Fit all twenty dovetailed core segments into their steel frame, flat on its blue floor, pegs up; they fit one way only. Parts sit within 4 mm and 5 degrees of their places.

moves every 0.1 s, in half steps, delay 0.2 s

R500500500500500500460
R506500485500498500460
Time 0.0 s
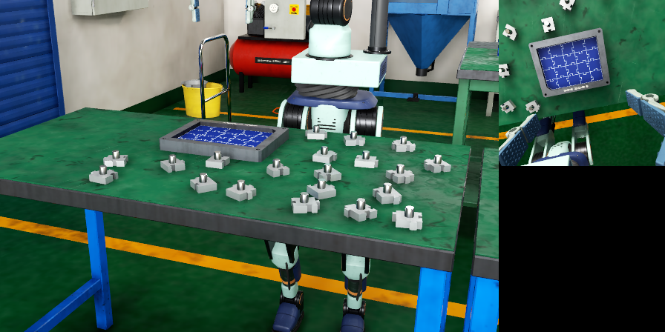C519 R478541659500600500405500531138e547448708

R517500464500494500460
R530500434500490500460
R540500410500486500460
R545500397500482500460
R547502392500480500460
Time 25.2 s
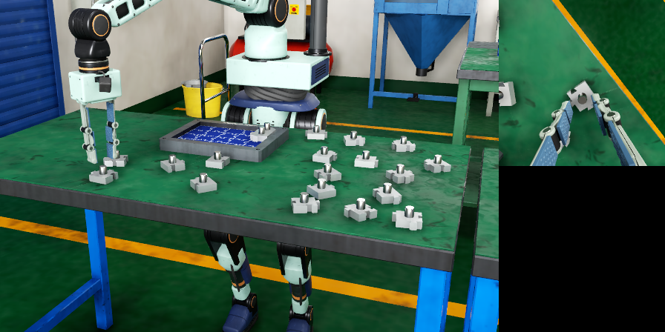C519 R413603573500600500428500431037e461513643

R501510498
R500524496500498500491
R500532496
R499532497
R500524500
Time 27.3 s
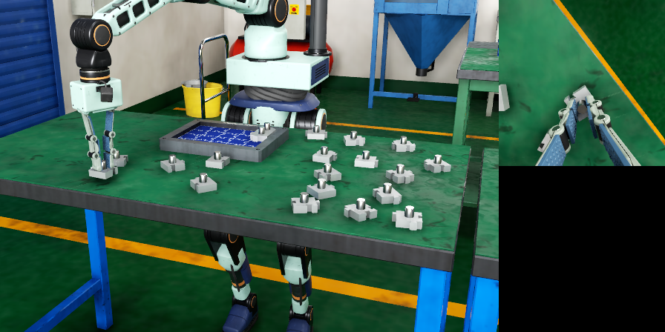C519 R413609572500600500428500430017e461515642

R516454526
R510476516
R503490506
hold
hold
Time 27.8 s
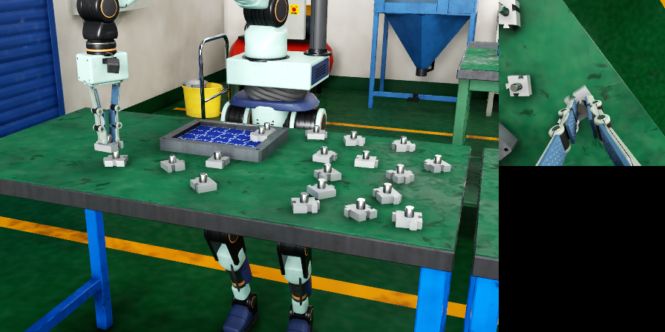C519 R416595577500600499428500430017e464500647

B499500500
B493505500
B483513500
B472521500
B465526500
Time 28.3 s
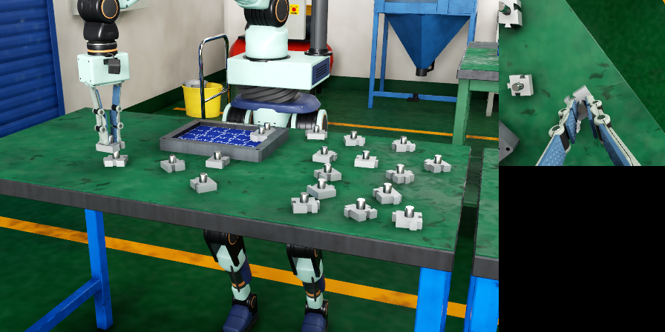C519 R418595578501600500428500430017e465500647

B462527499
B466524499
B475518500
B486511500
hold
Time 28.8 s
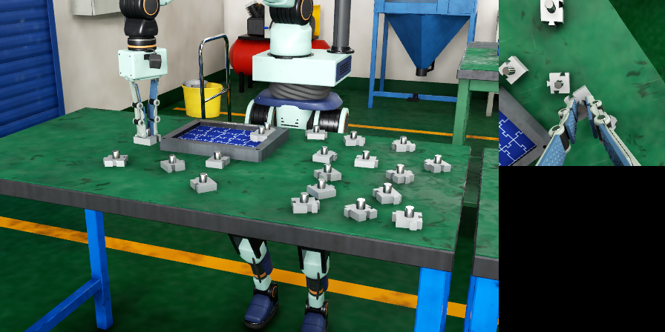C519 R436594590500600499428500430017e484500659

hold
hold
hold
hold
hold
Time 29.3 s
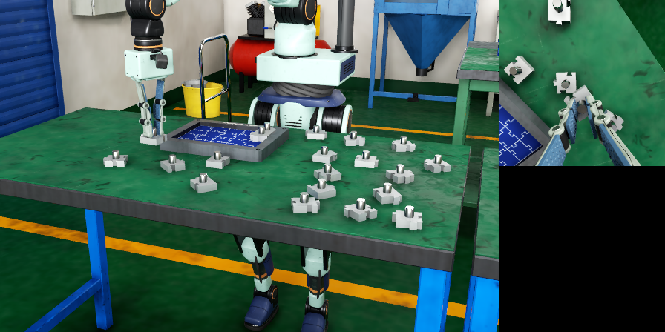C519 R439595592500600500428500430017e487500661

R513496514500516500500
R528496528500532500500
R541494542499548502500
R547496552500562500500
R549496553500568500500
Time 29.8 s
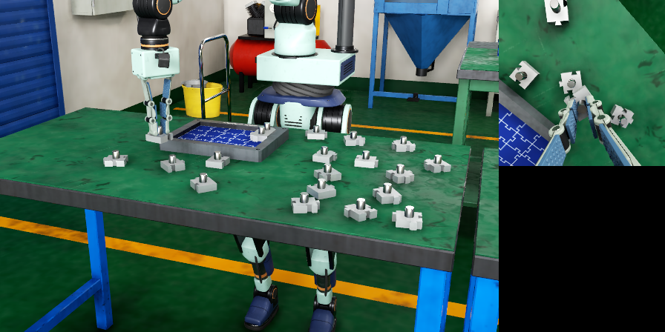C519 R443595596500600499418499443017e490494663

R547498549500568500500
R546498546500568500500
R545498548500570500500
R543496547502570501500
R542498545503570499500
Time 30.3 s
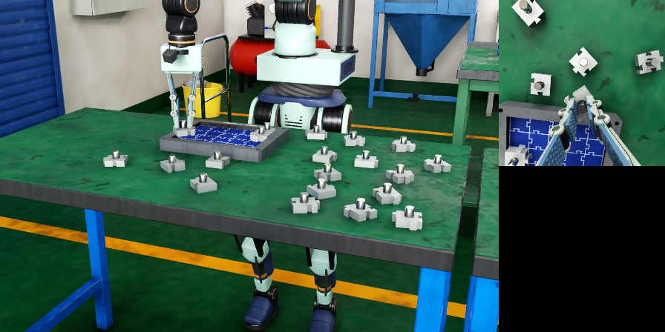C519 R456595610498600498400498505017e502478669

R541498542503570499500
R540498541502570501500
R540498544502570501500e548480507
R540498544500568500500e547482509
R540498544503568499500
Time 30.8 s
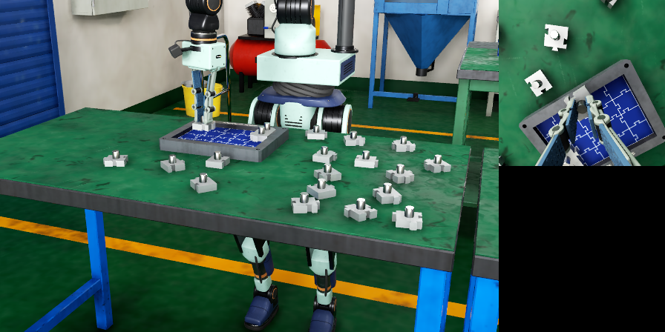C519 R468594622497600501425497567017e515470672

R540498544503570499500
R542500545502570501500
R544498545502570501500
R546498546503570499500
R546498546503570499500
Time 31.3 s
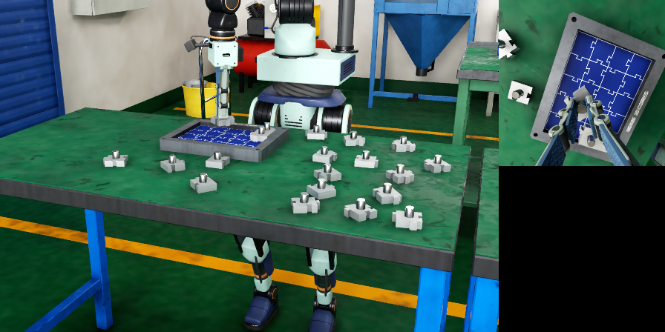C519 R479595634497600503483496598017e527465676

R548500550503570499500
R549500553503568499500
R548508550504564497500
R540516541501556498500
R524524524501534498500
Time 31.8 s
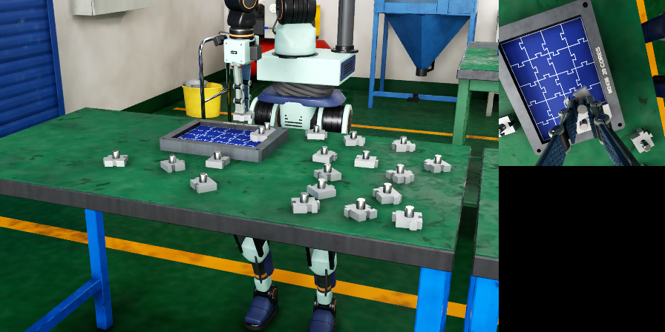C519 R493595648501600506547495588017e537461682

R509528509
R499522502
R498510499
hold
hold
